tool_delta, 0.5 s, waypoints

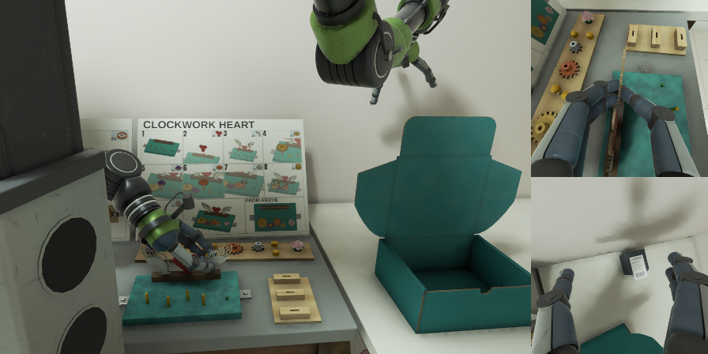R 355 114 1028, 34 81 48, 93 -37 -5, 126, tips 0 -75 146, 12 74 147, -12 74 147. L -101 409 664, 69 69 20, 17 12 -98, 0, tips 0 9 146, 12 -8 148, -12 -8 147. Base. Camera 463, 1 33 94, 100 -3 0

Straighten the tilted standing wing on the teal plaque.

R500500500 L496501500501508499500t500481489i500516492m500515493 B500500500
